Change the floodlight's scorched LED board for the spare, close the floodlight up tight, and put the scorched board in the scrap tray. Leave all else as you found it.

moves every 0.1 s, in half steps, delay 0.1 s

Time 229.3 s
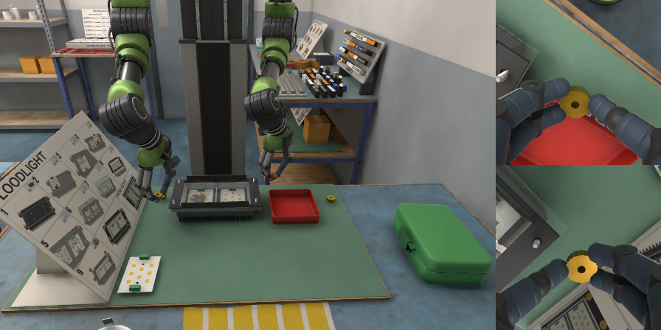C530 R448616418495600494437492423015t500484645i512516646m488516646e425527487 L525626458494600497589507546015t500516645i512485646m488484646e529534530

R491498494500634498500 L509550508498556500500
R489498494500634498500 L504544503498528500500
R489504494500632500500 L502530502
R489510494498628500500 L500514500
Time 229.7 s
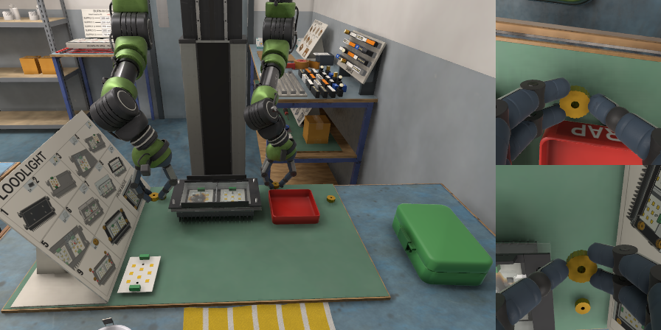C530 R446615417493600500400493494015t500484645i512516646m488516646e422530497 L527635460493600500600507506015t500516645i512485646m488484646e529534531

R493532495498608500500
R494556497498584500500
R498580500498552500500
R498590500
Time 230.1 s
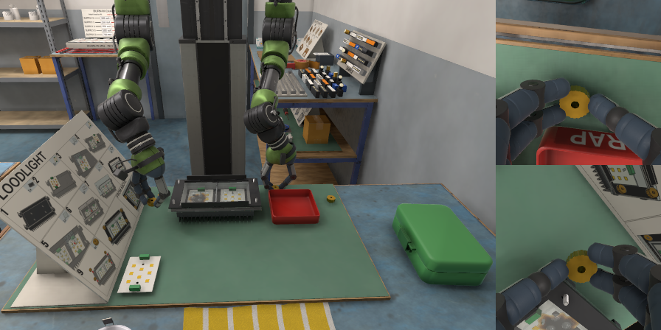C530 R444621416495600505419493558015t500484645i512516646m488516646e421532503 L527637460493600500600507505015t500516645i512485646m488484646e529534530

R500580502
R500560502
R500534502
hold
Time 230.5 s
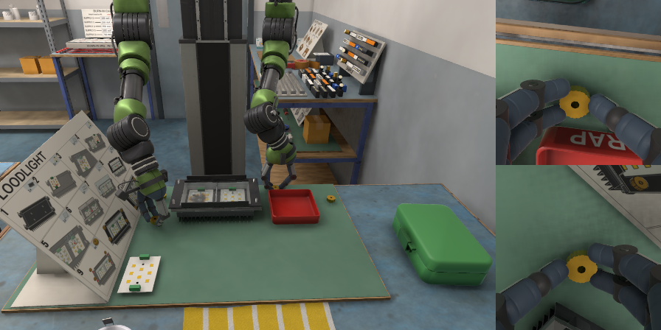C530 R444635415495600505426493567015t500484645i512516646m488516646e422530496 L527637460493600500600507505015t500516645i512485646m488484646e529534530

R500502502
Lt500486495i500511495m500512496
hold
hold
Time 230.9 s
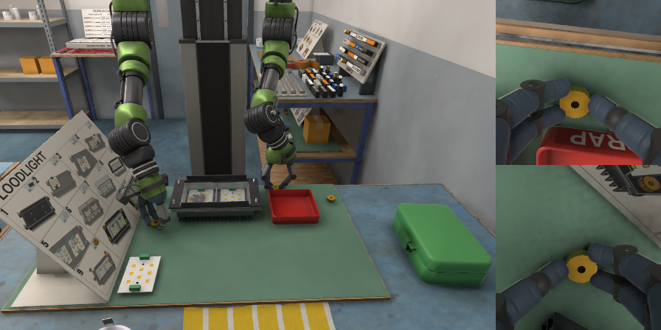C530 R444637415495600504426493567015t500484645i512516646m488516646e423529494 L527637460493600500600507505015t500516645i512485646m488484646e529534530

Ri500489496m500487495 Lt500487495i500510496m500511496
Lt500491497i500507497m500509497
L500500500
hold
